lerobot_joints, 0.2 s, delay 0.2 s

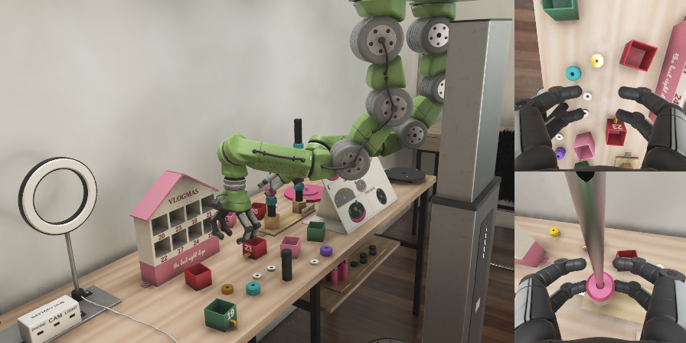R joints -46 -14 35 70 131 58 -60, 520 107 156, 76 18 -63, 23 -97 0, 33, tips 18 -25 130, 18 24 130, -18 25 130, -18 -25 131. L joints 38 -13 36 80 132 124 -79, 367 452 131, -1 11 -99, 100 6 0, 46, tips 18 31 131, 18 -31 130, -18 -31 131, -18 31 131. Torso joints 826. Base. Camera -413 1283 674, 61 -74 -29, -78 -63 -4
{"right_j1.pos": -46.1, "right_j2.pos": -14.3, "right_j3.pos": 35.5, "right_j4.pos": 69.6, "right_j5.pos": 130.9, "right_j6.pos": 58.0, "right_j7.pos": -60.2, "right_grip.pos": 26, "right_thumb_x.pos": 18.4, "right_thumb_y.pos": -24.9, "right_thumb_z.pos": 130.2, "right_index_x.pos": 18.4, "right_index_y.pos": 24.4, "right_index_z.pos": 130.2, "right_middle_x.pos": -18.4, "right_middle_y.pos": 24.8, "right_middle_z.pos": 130.5, "right_ring_x.pos": -18.4, "right_ring_y.pos": -25.1, "right_ring_z.pos": 130.8, "left_j1.pos": 38.2, "left_j2.pos": -13.2, "left_j3.pos": 36.2, "left_j4.pos": 80.1, "left_j5.pos": 131.9, "left_j6.pos": 123.6, "left_j7.pos": -78.6, "left_grip.pos": 37, "left_thumb_x.pos": 18.4, "left_thumb_y.pos": 30.7, "left_thumb_z.pos": 130.8, "left_index_x.pos": 18.4, "left_index_y.pos": -31.3, "left_index_z.pos": 130.5, "left_middle_x.pos": -18.4, "left_middle_y.pos": -30.6, "left_middle_z.pos": 130.7, "left_ring_x.pos": -18.4, "left_ring_y.pos": 30.9, "left_ring_z.pos": 130.8, "t1.pos": 826.4, "forward.pos": 0.0, "left.pos": 0.0, "turn_left.pos": 0.0}

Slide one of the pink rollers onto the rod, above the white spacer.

{"right_j1.pos": -46.0, "right_j2.pos": -14.1, "right_j3.pos": 35.0, "right_j4.pos": 69.2, "right_j5.pos": 130.9, "right_j6.pos": 57.4, "right_j7.pos": -59.7, "right_grip.pos": 27, "right_thumb_x.pos": 18.4, "right_thumb_y.pos": -24.9, "right_thumb_z.pos": 130.2, "right_index_x.pos": 18.4, "right_index_y.pos": 24.6, "right_index_z.pos": 130.3, "right_middle_x.pos": -18.4, "right_middle_y.pos": 16.7, "right_middle_z.pos": 128.5, "right_ring_x.pos": -18.4, "right_ring_y.pos": -16.2, "right_ring_z.pos": 127.8, "left_j1.pos": 38.2, "left_j2.pos": -13.2, "left_j3.pos": 36.2, "left_j4.pos": 80.1, "left_j5.pos": 131.8, "left_j6.pos": 123.6, "left_j7.pos": -78.6, "left_grip.pos": 36, "left_thumb_x.pos": 18.4, "left_thumb_y.pos": 30.3, "left_thumb_z.pos": 130.0, "left_index_x.pos": 18.4, "left_index_y.pos": -31.4, "left_index_z.pos": 130.4, "left_middle_x.pos": -18.4, "left_middle_y.pos": -30.3, "left_middle_z.pos": 130.1, "left_ring_x.pos": -18.4, "left_ring_y.pos": 31.0, "left_ring_z.pos": 130.9, "t1.pos": 826.4, "forward.pos": 0.0, "left.pos": 0.0, "turn_left.pos": 0.0}
